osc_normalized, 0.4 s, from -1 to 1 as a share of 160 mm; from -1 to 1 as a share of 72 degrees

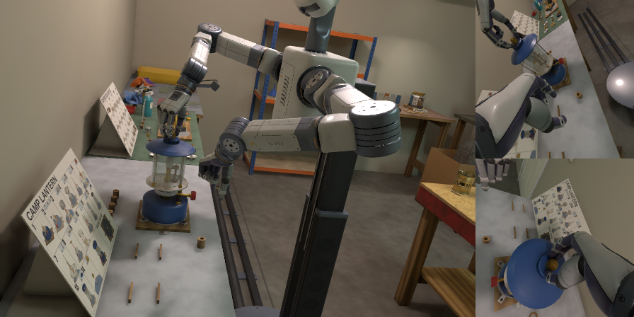R 475 4 1131, 0 -1 -100, 61 80 -1, 30, tips 15 24 124, 24 69 125, 6 69 125, -10 41 63, -22 40 57. L 344 277 1063, 0 0 -100, -27 96 0, 27, tips 15 -18 125, 15 -76 125, 6 -43 74, -10 -40 66, -21 -39 60. Base. Camera 506 1325 1538, -18 -93 -33, -98 14 15

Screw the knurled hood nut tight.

[0.001, 0.000, 0.001, -0.001, 0.002, 0.383, 0.39, -0.001, 0.007, 0.001, 0.000, 0.000, 0.000, 0.000, 0.000, 0.000, 0.001, 0.001, 0.016, 0.006, -0.002, 0.007, 0.000, 0.000, 0.000, 0.000, 0.000, 0.000, 0.44, 0.000, 0.000, 0.000, 0.000, 0.000, 0.000, 0.000, 0.000, 0.000, 0.000, 0.000, 0.000, 0.000, 0.000, 0.000, 0.000, 0.000, 0.000]
